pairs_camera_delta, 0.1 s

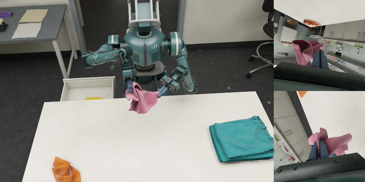R -33 -6 1476, 13 95 28, 5 -29 96, 9. L 129 24 1573, -68 69 -23, 69 51 -52, 3. Base. Camera 2281, -4 -70 -71

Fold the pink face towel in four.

R: position x=-3 y=+4 z=+11 rotation rx=+0.1 ry=+0.3 rz=+0.1 grip=-3 | L: position x=+0 y=-13 z=-6 rotation rx=+5.3 ry=+5.8 rz=-3.2 grip=-2 | base forward=+0 left=+0 turn_left=+0.0
